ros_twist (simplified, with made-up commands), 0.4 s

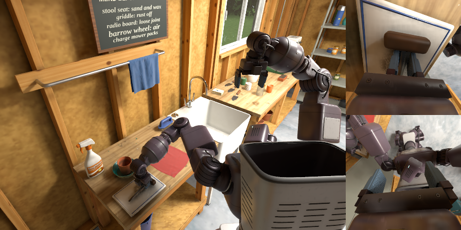R 313 58 1535, -1 0 -100, 0 -100 0, 94. L 309 547 914, 14 -14 -98, -65 -76 2, 22. Camera -464 423 1878, 84 -4 -53, -5 -100 0

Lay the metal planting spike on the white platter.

right_twist: {linear: {x: 0.000, y: 0.000, z: 0.000}, angular: {x: 0.00, y: 0.00, z: 0.00}}
right_gripper: {position: 0.094}
left_twist: {linear: {x: 0.000, y: -0.001, z: -0.001}, angular: {x: 0.00, y: 0.00, z: 0.00}}
left_gripper: {position: 0.046}
